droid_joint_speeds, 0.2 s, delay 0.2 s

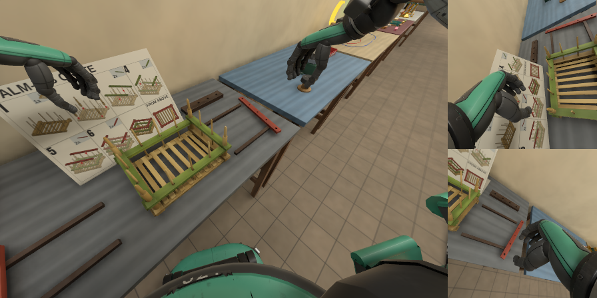R joints 84 81 -54 110 90 -75 10, 490 -332 266, 0 0 -100, 94 34 0, 40, tips 14 19 124, 21 74 125, 4 74 125, -12 75 122, -28 77 109. L joints 77 65 -47 112 83 -79 12, 504 223 256, 0 -1 -100, -85 52 -1, 40, tips 14 -19 124, 21 -74 125, 4 -74 125, -13 -75 122, -28 -77 110. Torso joints 240. Base. Head -14 44. Camera 134 -19 466, 60 -17 -78, -23 -97 3

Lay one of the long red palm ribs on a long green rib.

[0.00, 0.00, 0.00, 0.00, 0.00, 0.00, 0.00, 0.58, 0.000, 0.000, 0.000, 0.000, 0.000, 0.000, 0.000, 0.000, 0.000, 0.000, 0.000, 0.000, 0.000, 0.000, 0.000, -0.12, 0.42, 0.15, -0.10, 0.16, 0.08, -0.11, 0.58, 0.000, 0.000, 0.000, 0.000, 0.000, 0.000, 0.000, 0.000, 0.000, 0.000, 0.000, 0.000, 0.000, 0.000, 0.000, 0.000, 0.000, 0.000, 0.00, 0.00, 0.00]
